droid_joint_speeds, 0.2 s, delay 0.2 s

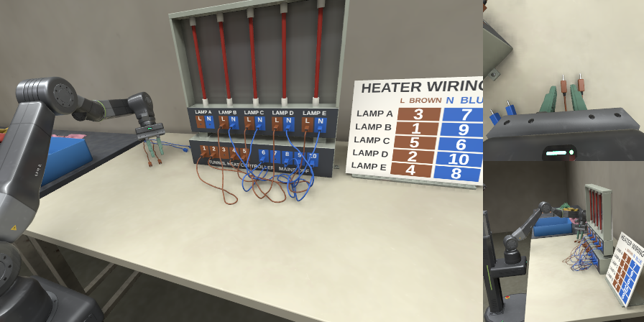R joints -15 59 42 -14 100 147, 682 46 42, -28 -31 -91, -75 67 0, 27. Torso joints 322. Base. Camera -26 -640 430, 82 35 -45, 35 -93 -9

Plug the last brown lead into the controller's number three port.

[0.00, 0.01, 0.05, 0.00, -0.06, 0.01, 0.75, 0.000, 0.000, 0.000, 0.00]
